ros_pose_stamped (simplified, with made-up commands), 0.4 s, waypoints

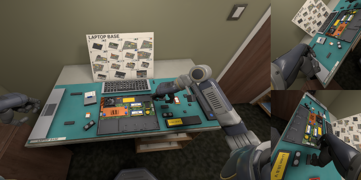R 447 -175 927, 0 0 -100, 31 95 0, 20, tips 17 22 107, 17 71 107, 6 43 74, -10 40 65, -21 39 59. L 348 356 1042, 0 0 -100, -90 43 0, 7, tips 18 -31 106, 18 -63 108, 6 -44 74, -10 -40 66, -21 -39 60. Base. Camera 110 -6 1430, 65 -6 -76, -9 -100 0
right_pose: {position: {x: 0.4466, y: -0.1754, z: 0.9269}, orientation: {x: 0.156, y: 0.988, z: -0.002, w: 0.002}}
right_gripper: {position: 0.0197}
right_thumb: {thumb_x: 0.0172, thumb_y: 0.0225, thumb_z: 0.1071}
right_index: {index_x: 0.0169, index_y: 0.0713, index_z: 0.1072}
right_middle: {middle_x: 0.0065, middle_y: 0.0431, middle_z: 0.0739}
right_ring: {ring_x: -0.0095, ring_y: 0.0397, ring_z: 0.0646}
right_little: {little_x: -0.0211, little_y: 0.0391, little_z: 0.0592}
left_pose: {position: {x: 0.3483, y: 0.3562, z: 1.0422}, orientation: {x: -0.535, y: 0.845, z: 0.002, w: 0.001}}
left_gripper: {position: 0.0073}
left_thumb: {thumb_x: 0.0177, thumb_y: -0.0310, thumb_z: 0.1062}
left_index: {index_x: 0.0181, index_y: -0.0630, index_z: 0.1080}
left_middle: {middle_x: 0.0064, middle_y: -0.0437, middle_z: 0.0743}
left_ring: {ring_x: -0.0098, ring_y: -0.0399, ring_z: 0.0658}
left_little: {little_x: -0.0214, little_y: -0.0386, little_z: 0.0600}
base: {forward: 0.0000, left: 0.0000, turn_left: 0.000}

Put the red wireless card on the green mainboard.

right_pose: {position: {x: 0.4832, y: -0.2691, z: 0.9169}, orientation: {x: 0.024, y: 1.000, z: 0.001, w: 0.000}}
right_gripper: {position: 0.0200}
right_thumb: {thumb_x: 0.0170, thumb_y: 0.0221, thumb_z: 0.1070}
right_index: {index_x: 0.0167, index_y: 0.0708, index_z: 0.1081}
right_middle: {middle_x: 0.0065, middle_y: 0.0431, middle_z: 0.0741}
right_ring: {ring_x: -0.0104, ring_y: 0.0398, ring_z: 0.0655}
right_little: {little_x: -0.0206, little_y: 0.0391, little_z: 0.0591}
left_pose: {position: {x: 0.3482, y: 0.3565, z: 1.0425}, orientation: {x: -0.535, y: 0.845, z: 0.003, w: 0.001}}
left_gripper: {position: 0.0077}
left_thumb: {thumb_x: 0.0177, thumb_y: -0.0304, thumb_z: 0.1063}
left_index: {index_x: 0.0183, index_y: -0.0625, index_z: 0.1078}
left_middle: {middle_x: 0.0064, middle_y: -0.0438, middle_z: 0.0745}
left_ring: {ring_x: -0.0099, ring_y: -0.0399, ring_z: 0.0658}
left_little: {little_x: -0.0212, little_y: -0.0386, little_z: 0.0601}
base: {forward: -0.0003, left: 0.0000, turn_left: 0.000}
